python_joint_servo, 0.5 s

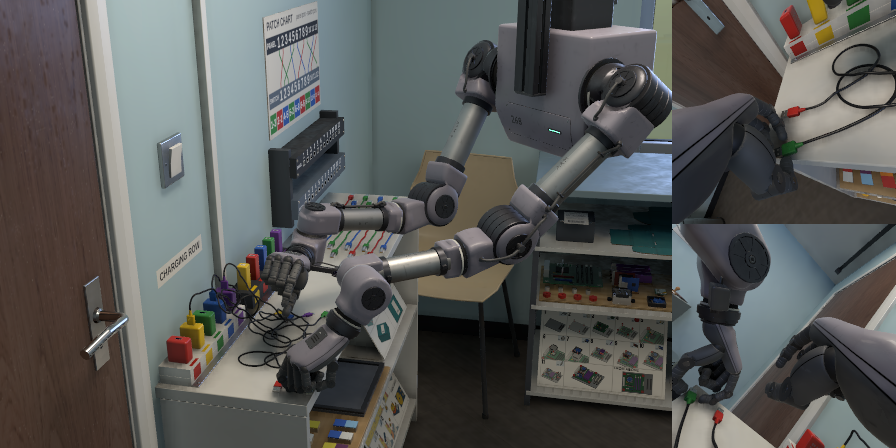R joints 28 -9 71 75 -47 -87, 682 20 127, 59 57 -57, 28 52 81, 7, tips 21 28 125, 22 66 125, 5 34 76, -11 32 67, -26 33 61. L joints 37 -12 50 -9 -50 -1, 685 131 -2, 2 -1 -100, -99 15 -2, 12, tips 15 -27 109, 23 -66 110, 5 -44 74, -11 -40 66, -27 -38 60. Torso joints 457. Base. Camera 1202 1315 785, -41 -84 -34, -89 45 -3
right.servo_j([0.496, -0.158, 1.240, 1.316, -0.827, -1.520])
right.gripper.move(0.007)
right.move_thumb(0.021, 0.028, 0.125)
right.move_index(0.022, 0.066, 0.125)
right.move_middle(0.005, 0.034, 0.076)
right.move_ring(-0.011, 0.032, 0.067)
right.move_little(-0.026, 0.033, 0.061)
left.servo_j([0.651, -0.217, 0.878, -0.155, -0.872, -0.021])
left.gripper.move(0.012)
left.move_thumb(0.015, -0.027, 0.109)
left.move_index(0.023, -0.066, 0.110)
left.move_middle(0.005, -0.044, 0.074)
left.move_ring(-0.011, -0.040, 0.066)
left.move_little(-0.027, -0.038, 0.060)
torso.move(0.457)
base.move(0.000, 0.000, 0.000)

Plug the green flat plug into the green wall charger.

right.servo_j([0.498, -0.158, 1.238, 1.317, -0.827, -1.520])
right.gripper.move(0.008)
right.move_thumb(0.022, 0.027, 0.124)
right.move_middle(0.005, 0.034, 0.077)
right.move_ring(-0.010, 0.032, 0.068)
left.servo_j([0.651, -0.216, 0.875, -0.154, -0.869, -0.022])
left.gripper.move(0.006)
left.move_thumb(0.015, -0.030, 0.108)
left.move_index(0.022, -0.061, 0.110)
left.move_middle(0.005, -0.044, 0.075)
left.move_ring(-0.011, -0.040, 0.067)
